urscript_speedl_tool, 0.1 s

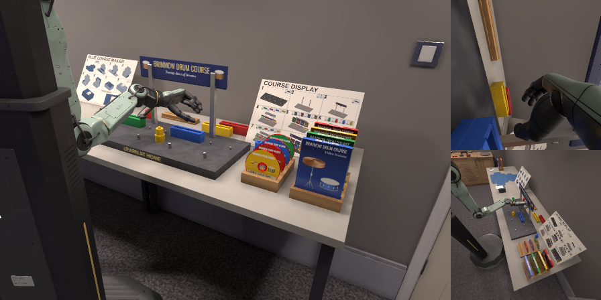R -117 375 1191, 83 56 -2, 27 -36 89, 55, tips 19 19 149, 31 93 150, 8 93 149, -14 48 80. Base. Camera 485, 2 41 91, 100 -4 0

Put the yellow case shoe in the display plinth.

speedl(in_tool([0.050, 0.191, 0.165, 0.38, 0.18, 0.15]), a=5)
rq_move(133)
set_thumb([0.000, 0.000, 0.000])
set_index([0.000, 0.000, 0.000])
set_middle([0.000, 0.000, 0.000])
set_ring([0.000, 0.000, 0.000])
set_base([0.000, 0.000, 0.00])
